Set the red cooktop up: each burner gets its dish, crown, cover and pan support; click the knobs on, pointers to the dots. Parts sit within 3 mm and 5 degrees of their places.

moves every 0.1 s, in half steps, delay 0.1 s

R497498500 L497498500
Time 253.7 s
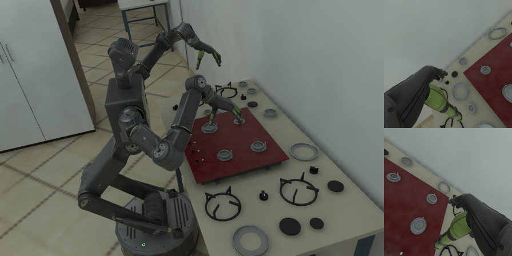C534 R515681527500600501599500514096t515488623i521606624m504606625r487607622l472604602e459670464 L504666635499600500401499486096t515512623i521394624m504394625r487393622l472396602e446645695

R497492500 L497492500
R497478500e502482501 L499480502e500482500
R499462502e500464500 L499462502e500464500
R499450502e502454501 L496450502e500454500
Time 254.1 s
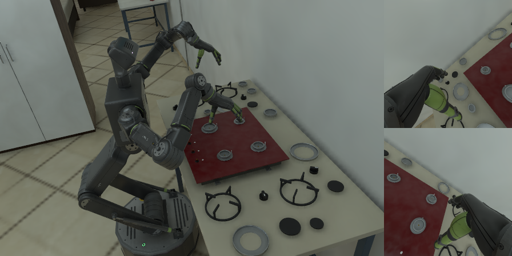C534 R515677527499600501599500514096t515488623i521606624m504606625r487607622l472604602e459666464 L504661635499600500401499486096t515512623i521394624m504394625r487393622l472396602e446641695

R497448500e503454502 L496448502e501454498
R496448502e502454501 L497450500e501454498
R499458502e498456499 L497458500e500458500
R499474502e495468497 L497474500e499468504
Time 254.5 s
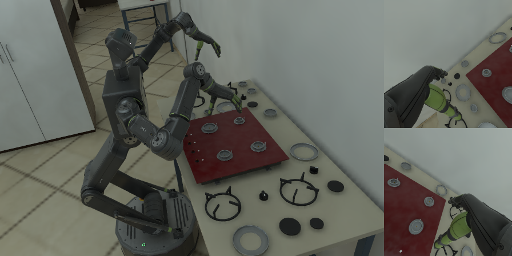C534 R515666527499600501599501514096t515488623i521606624m504606625r487607622l472604602e460656464 L504651635499600500401499486096t515512623i521394624m504394625r487393622l472396602e446631695

hold
hold
hold
hold
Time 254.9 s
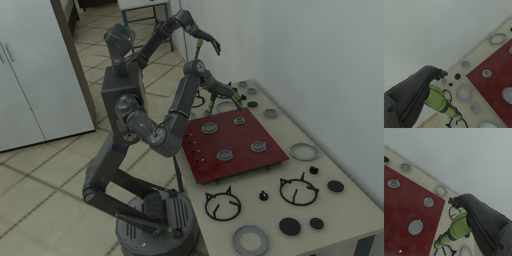C534 R515666527499600501599500514096t515488623i521606624m504606625r487607622l472604602e459654464 L504650635499600500401499486096t515512623i521394624m504394625r487393622l472396602e446630695

hold
Lt500501500i500499500
Lt500506498i500493497m500496498r500499499
Lt500514493i500484491m500489494r500492496l500496497
Lt502520487i500479485m500481487r500484490l499489492
Lt502518486i500483487m500481486r500482488l499485488
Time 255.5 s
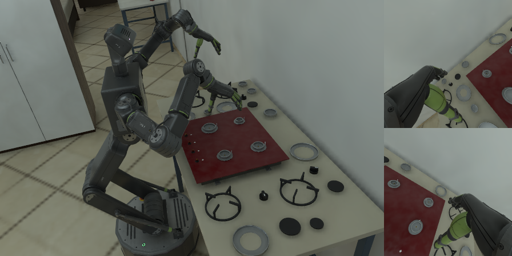C534 R515665527499600501599500514096t515488623i521606624m504606625r487607622l472604602e459654464 L504650635499600500401499486096t515521619i521385620m504387621r487388619l472394601e446630695

Lt499510491i500489490r500488491l498485486
Li500495494m500494494r500493494
Lt499501498r500494495
Lt500501498m500499499r500496496l499497496
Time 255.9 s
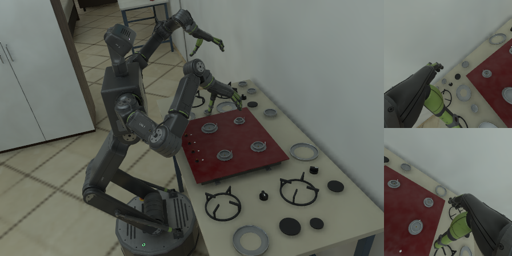C534 R515665527499600501599500514096t515488623i521606624m504606625r487607622l472604602e459654464 L504650635499600500401499486096t515535608i521371608m504371609r487373608l471380590e446630695

hold
R495500507502500501500 Ll499497496
R492502514507498505500
R488506523511498508500 Ll499497496
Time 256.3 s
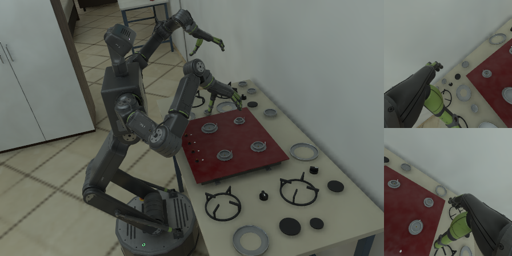C534 R514666528499600502599501515096t515488623i521606624m504606625r487607622l472604602e459655464 L504650635499600500401499486096t515536606i521371607m504370608r487369604l471380589e446630695

R484510533515498510500
R479514544520498514500e502498501 Ll499497496
R472516553525498520500e502496501
R465514559529498525500e507502505 Ll499497496
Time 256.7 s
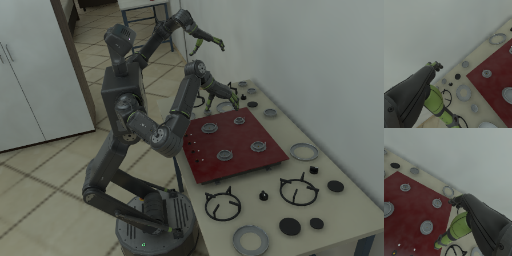C534 R510669536489598514598509517096t515488623i521606624m504606625r487607622l472604602e460655464 L504650635499600500401499486096t515536606i521371607m504370608r487369604l470379588e446630695

R458512566534500532500e507502505
R452510571538502537500e505502503 Ll499497496
R446504575539504542500e508502506 Ll499497496
R441496576540506551500e510502507 Ll499497496
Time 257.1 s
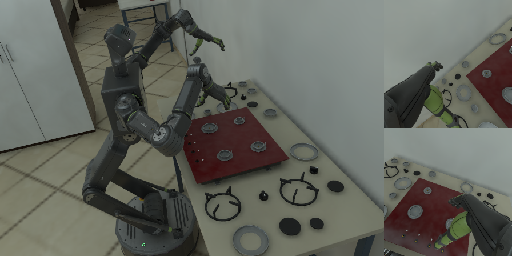C534 R500671552466586538594528521096t515488623i521606624m504606625r487607622l472604602e462655465 L504650635499600500401499486096t515536606i521371607m504370608r487369604l470378587e446630695

R438486576541510559500e510502507 Ll499497496
R436478575543514567500e508504506 Ll499497496
R439468572541518573500e508506506
R447458568538522581500e508504506
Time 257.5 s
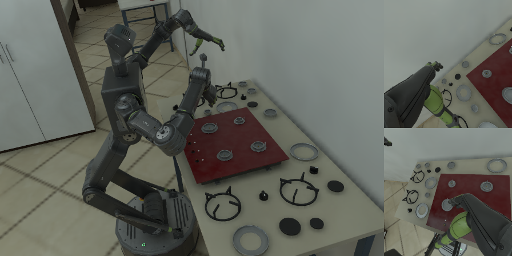C534 R486667569439547564575560527096t515488623i521606624m504606625r487607622l472604602e464656467 L504650635499600500401499486096t515536606i521371607m504370608r487369604l470377586e446630695

R457450563534524590500e511506508
R472444556531526598500e510504507
R488444551526528605500e510506507
R505446545521528611500e510508507
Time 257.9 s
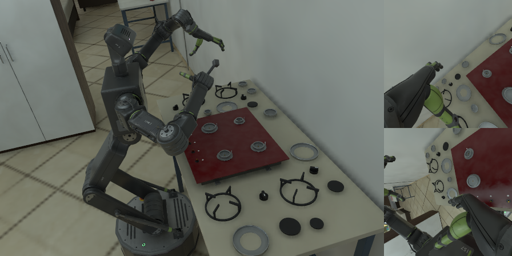C534 R479653583441486580527589536096t515488623i521606624m504606625r487607622l472604602e466656469 L504650635499600500401499486096t515536606i521371607m504370608r487369604l470377586e446630695

R524456539516528615500e510506507
R540466533511528619500e512508511
R552480530506526622500e513508512
R561496531503526623500e513502512
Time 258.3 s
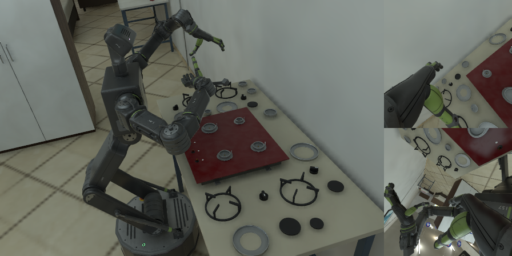C534 R489643592501445584450572548096t515488623i521606624m504606625r487607622l472604602e468658471 L503650635499600500401499486096t515536606i521371607m504370608r487369604l470377586e446630695

R567506533501526619500e519496518
R565516537498526616500e522496521
R560524540496528613500e526490526
R550538543491528609500
